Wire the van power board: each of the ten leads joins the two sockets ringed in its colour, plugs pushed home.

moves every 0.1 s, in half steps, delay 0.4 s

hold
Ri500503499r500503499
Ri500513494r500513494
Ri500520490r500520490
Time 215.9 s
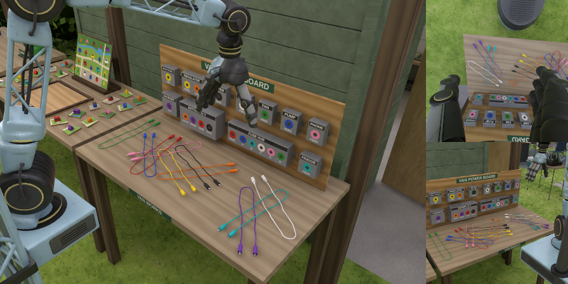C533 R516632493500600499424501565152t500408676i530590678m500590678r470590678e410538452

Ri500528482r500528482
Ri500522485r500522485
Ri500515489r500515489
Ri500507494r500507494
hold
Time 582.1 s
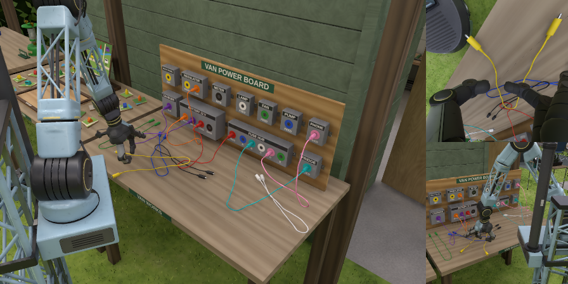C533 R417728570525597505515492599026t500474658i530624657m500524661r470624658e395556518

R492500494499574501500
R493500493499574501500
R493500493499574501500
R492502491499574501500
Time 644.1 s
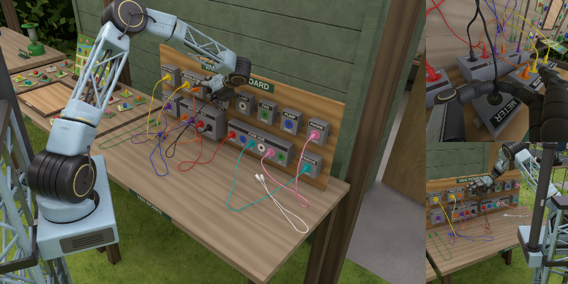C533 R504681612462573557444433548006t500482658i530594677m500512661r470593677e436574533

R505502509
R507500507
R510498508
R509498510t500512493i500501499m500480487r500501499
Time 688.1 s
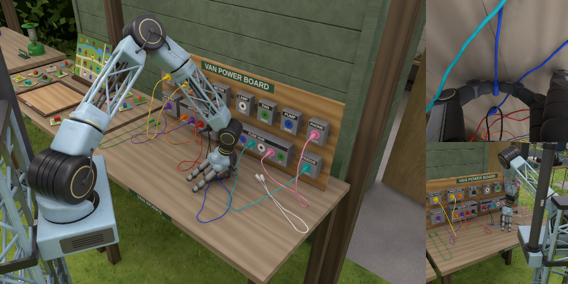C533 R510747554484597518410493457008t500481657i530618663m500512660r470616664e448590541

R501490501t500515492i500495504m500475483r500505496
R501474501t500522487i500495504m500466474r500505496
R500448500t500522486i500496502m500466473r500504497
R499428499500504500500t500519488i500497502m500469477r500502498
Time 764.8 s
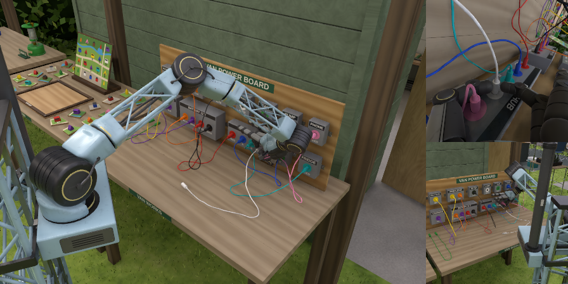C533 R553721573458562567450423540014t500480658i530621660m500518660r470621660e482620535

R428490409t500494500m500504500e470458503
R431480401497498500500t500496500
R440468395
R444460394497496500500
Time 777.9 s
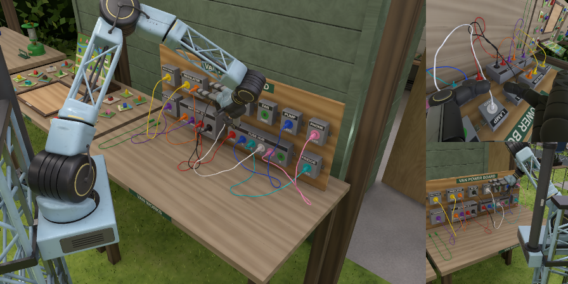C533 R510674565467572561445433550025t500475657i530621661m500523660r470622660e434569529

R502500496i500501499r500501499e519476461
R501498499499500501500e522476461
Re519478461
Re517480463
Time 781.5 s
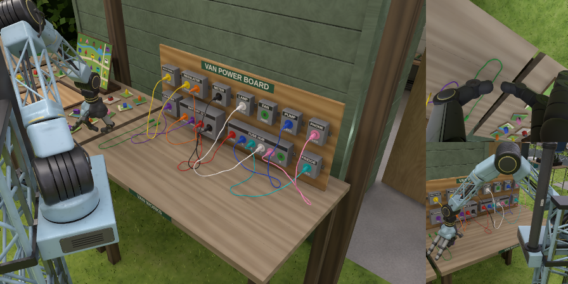C533 R370728617500599514403496526013t500481657i530623659m500517660r470625657e357573528

R501502499
hold
hold
R497508500501504501500
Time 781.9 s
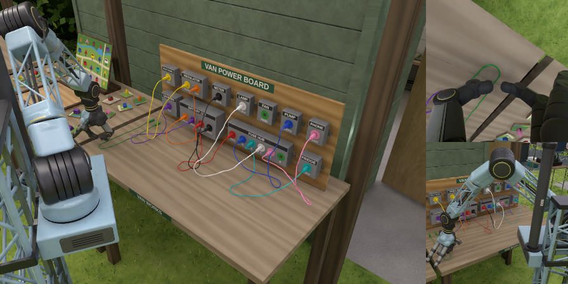C533 R369737618500599514404496526013t500481657i530623659m500517660r470625657e356580534

R494518503501506501500
R493528504500508500500
R491532505500508500500
R493530501
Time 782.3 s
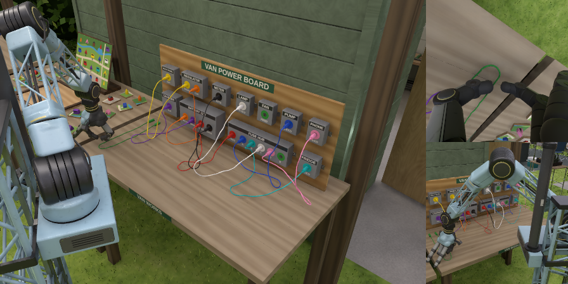C533 R369737618500599515404496526013t500481657i530622659m500517660r470625657e357580534

R497524500
R500518500
R500514500
hold
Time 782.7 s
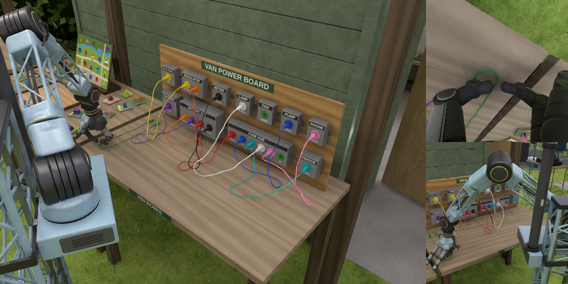C533 R367744619500599515405495532013t500481657i530622659m500517660r470625657e354584537

hold
Rt500500501i500502498m500499500
Rt500504501m500495500
hold
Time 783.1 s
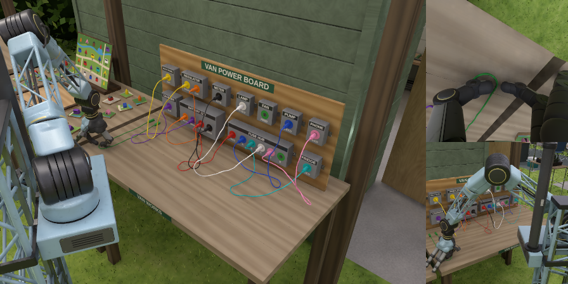C533 R367747619500599515405495532012t500481657i530622659m500517660r470625657e354587539

R500504500m500495500
Rt500503501m500495500
hold
Rt500503501m500496500
Rt500503501m500496500
Rt500503501m500496500
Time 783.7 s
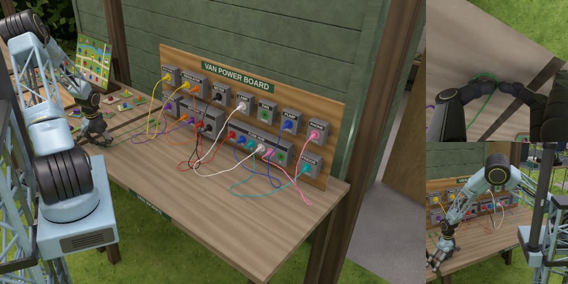C533 R367747619500599515405495531004t500485657i530621660m500513660r470625657e354587539

Rt500503501m500495500
Rt500504501
Rt500501500m500498499r500500501
Rt500503498i500501499m500493496r500497503
Rt500506496i500497503m500489493r500493506
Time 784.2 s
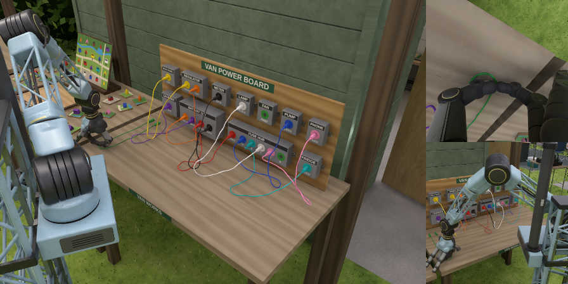C533 R367747619500599515405495531000t500488657i530621660m500508660r470625657e354587539

Rt500507496i500493506m500487493r500493506
Ri500492506r500492506
Ri500492506r500492506
Ri500492506m500488493r500492506
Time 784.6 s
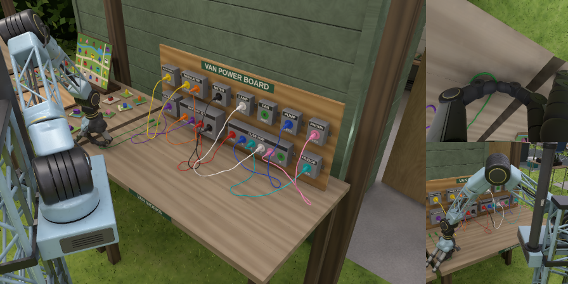C533 R367747619500599515405495531000t500488658i530621660m500508660r470625657e354587539

Ri500492506r500492505
Rr500492505
Rr500492505
R501502499t500509495i500494504m500485490r500492505
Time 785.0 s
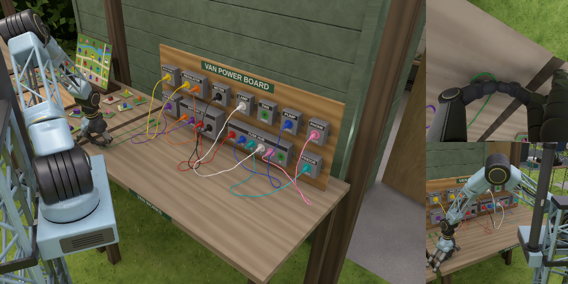C533 R367747619500599515405495531000t500488657i530616664m500507660r470615664e355587539

R501486499t500516490i500496503m500475481r500494503
R501464499t500522484i500496503m500467471e490480480
R500432497i500498501m500466471r500496501e497460464
R499402499t500521485i500499501m500467472r500495502e511442452
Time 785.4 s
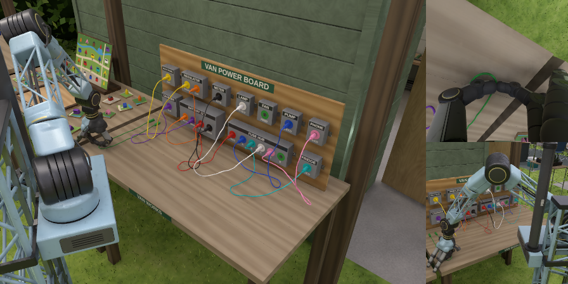C533 R367747619499599515405494531000t500488657i530615666m500507660r470606671e355586539

R499376499t500518487i500498501m500470477r500494503e521428440
R499360499t500519486i500496502m500469475r500496502e527424435
R499354499t500521484i500497502m500466471r500498501e533426432
R501380499t500523483i500496502m500465469e529442446
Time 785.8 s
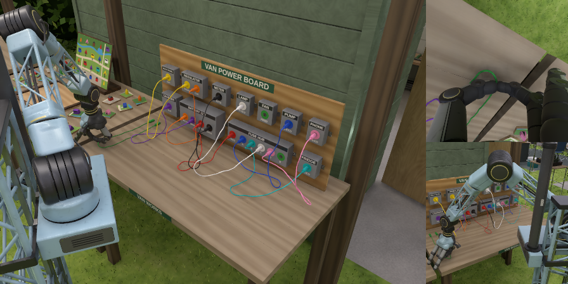C533 R367739619499599515405495531000t500489658i530609669m500507661r470599674e355582535

R503436500i500496502e515472472
Ri500498501
R499504501i500497501m500464469
Rt500520485i500496502m500467473r500499501
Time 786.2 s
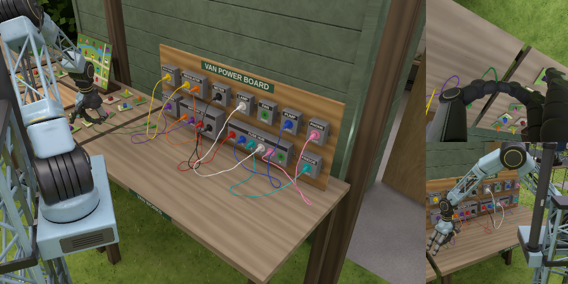C533 R366715619500599516405495531000t500489658i530606671m500507661r470594676e361566521

Rt500517487i500493504m500471478r500494503
Rt500515490i500491504m500476483r500492503
Rt500512492i500495502m500480487r500496501
Ri500499500r500501499
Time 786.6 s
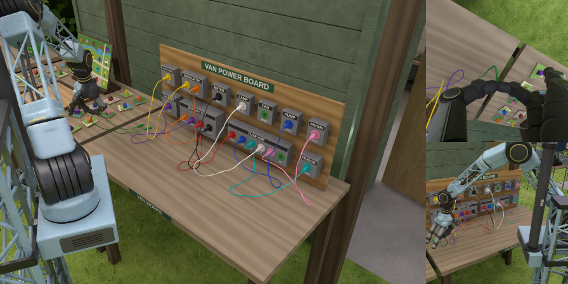C533 R367703619500599515405495532000t500489658i530602673m500507661r470594676e363562518

Ri500500499r500505498
Rr500505498
R507492505
R518480511i500501500r500503499
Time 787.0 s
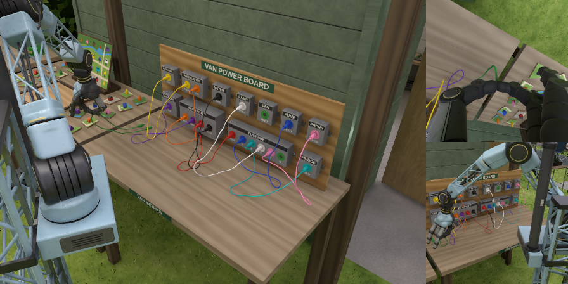C533 R367703619500599515405495532000t500489659i530593677m500507662r470587679e363562518

R536460524499500501500
R551444535496500504500i500501500
R563432545494500505500t500513491m500478485
R569426548491500505500t500512492m500480486
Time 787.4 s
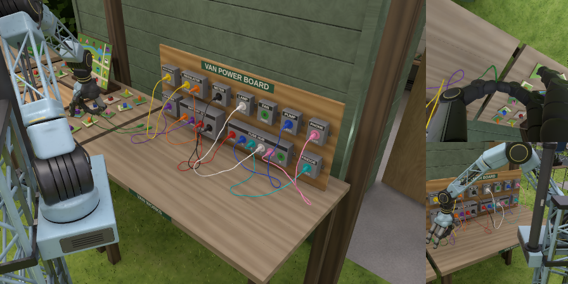C533 R367703619500599515405495532000t500489659i530593677m500507662r470592677e363562518

R570424547488500505500t500514490m500477483
R569424546488500505500t500516488m500474480e525518534
R562422541490500507500t500519487m500471477e521520532
R551418535490500507500t500521485m500468474e513522529
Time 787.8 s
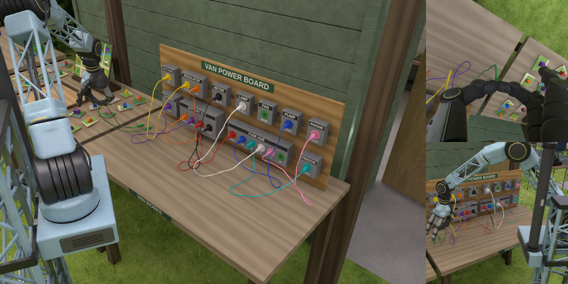C533 R377692626498599512405494532000t500489659i530594677m500507662r470594676e369561520

R543414526490498504500t500522483m500465470e510520526
R533412519490498504500t500523482m500464468e510516520
R525410510491500505500e503516519
R520406504491500505500
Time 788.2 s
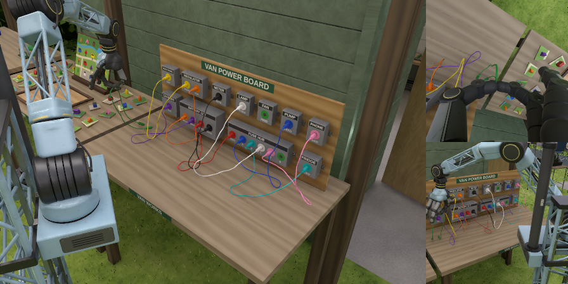C533 R391675636494600504406493532000t500489659i530594677m500507662r470594676e376564526

R511402501491500505500
R510396496490500504500
R507404493491500505500
R505420493494498503500
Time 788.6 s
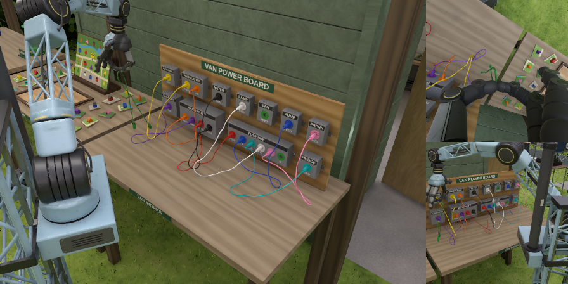C533 R399657639491600497406492532000t500489659i530594677m500507662r470594676e378568530

R503440494
R503456497499500501500
R501474499
hold
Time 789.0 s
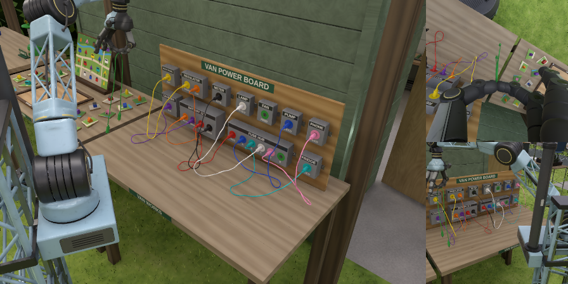C533 R401636639487599491406491532000t500489659i530594677m500507662r470594676e382568532

R499498499
hold
hold
hold
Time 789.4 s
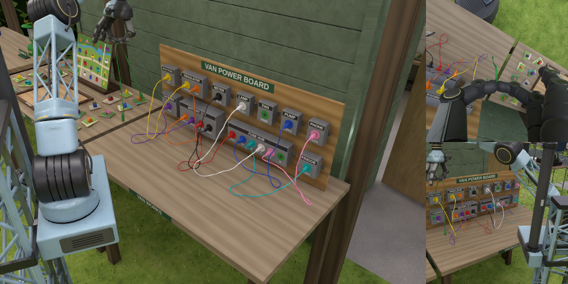C533 R402626638487599490406491532000t500489659i530594677m500507662r470594676e385568532

hold
hold
hold
hold
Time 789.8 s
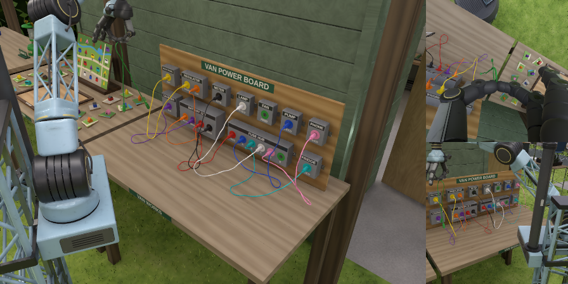C533 R402626638487599490406490532000t500489659i530594677m500507662r470594676e385568533

hold
hold
hold
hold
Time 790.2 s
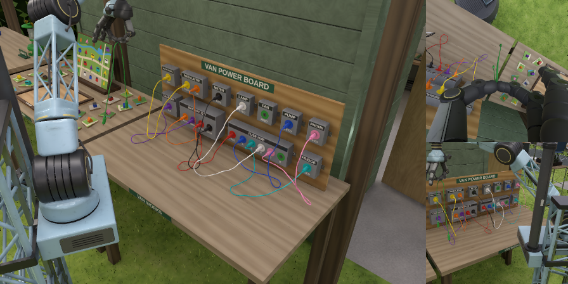C533 R401626638487599490406490532000t500489659i530594677m500507662r470594676e385569533

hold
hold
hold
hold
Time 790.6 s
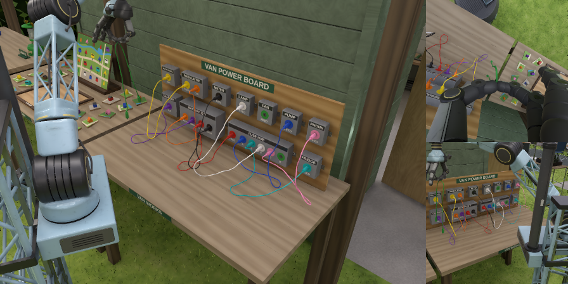C533 R401626638487599490406490532000t500489659i530594677m500507662r470594676e385569533

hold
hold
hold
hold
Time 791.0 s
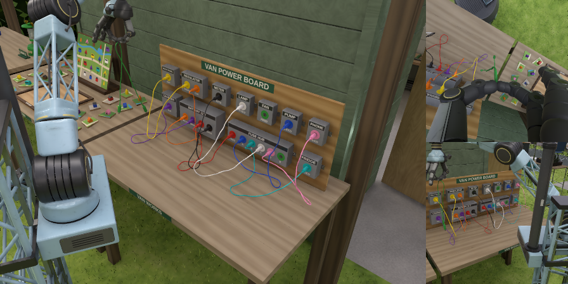C533 R401626638487599490406490532000t500489659i530594677m500507662r470594676e385569533

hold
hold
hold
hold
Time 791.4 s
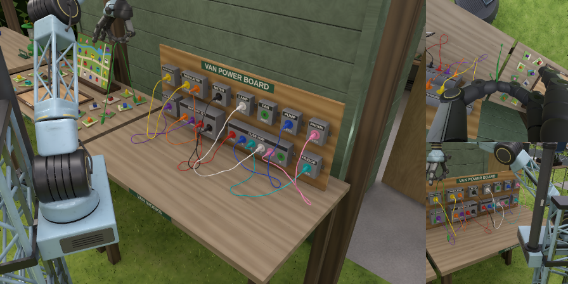C533 R401626638487599490406490532000t500489659i530594677m500507662r470594676e385569533

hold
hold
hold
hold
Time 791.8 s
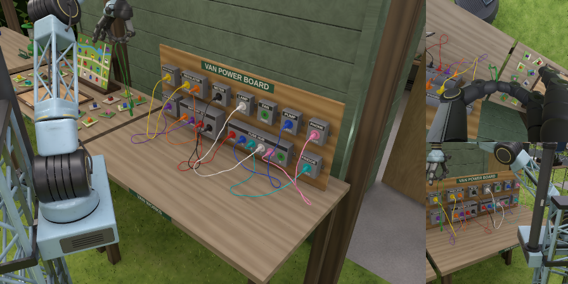C533 R401626638487599490406490532000t500489659i530594677m500507662r470594676e385569533

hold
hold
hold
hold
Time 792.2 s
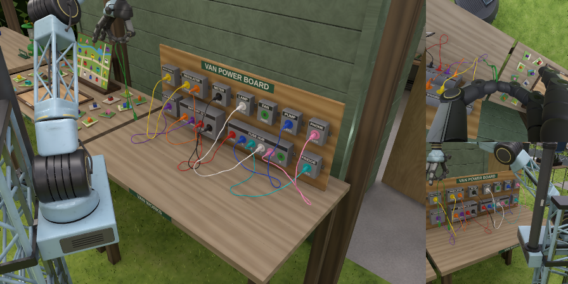C533 R401626638487599490406490532000t500489659i530594677m500507662r470594676e385569533

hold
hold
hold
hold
